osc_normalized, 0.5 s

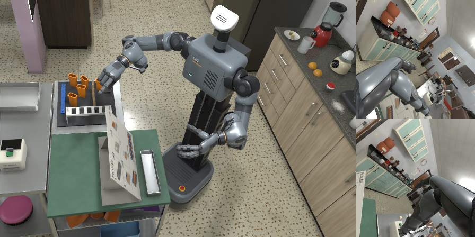R 604 -218 1339, 59 -11 -80, 79 29 54, 71, tips 17 -13 122, 29 105 124, 6 44 75, -13 41 67. L 555 217 1363, 34 -93 -16, -92 -36 14, 96, tips 17 13 122, 29 -106 123, 6 -107 125, -18 -107 121. Base. Camera 1258 572 2351, -58 -33 -75, -65 74 17

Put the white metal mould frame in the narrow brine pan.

[-0.017, -0.154, -0.186, -0.780, 0.148, 0.394, -0.49, 0.000, 0.000, 0.000, 0.000, 0.000, 0.000, 0.000, 0.000, 0.000, 0.000, 0.000, 0.000, 0.000, 0.000, 0.000, 0.000, 0.000, 0.000, -1.00, 0.000, 0.000, 0.000, 0.000, 0.000, 0.000, 0.000, 0.000, 0.000, 0.000, 0.000, 0.000, 0.000, 0.000, 0.000]
